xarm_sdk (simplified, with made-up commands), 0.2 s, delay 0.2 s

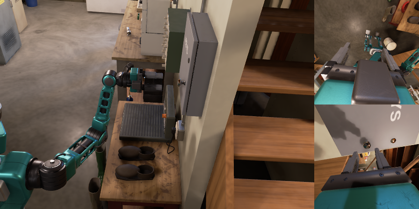R 397 -600 823, 0 -100 0, 0 0 100, 48. L 381 226 829, 0 0 -100, 0 -100 0, 94. Camera -560 -559 1464, 78 -3 -62, 1 -100 7
right.set_servo_cartesian([396.8, -600.5, 823.2, 90.0, 0.0, 0.2])
right.set_gripper_position(437)
left.set_servo_cartesian([381.0, 225.7, 829.1, 180.0, 0.0, 0.0])
left.set_gripper_position(850)

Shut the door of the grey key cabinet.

finish()
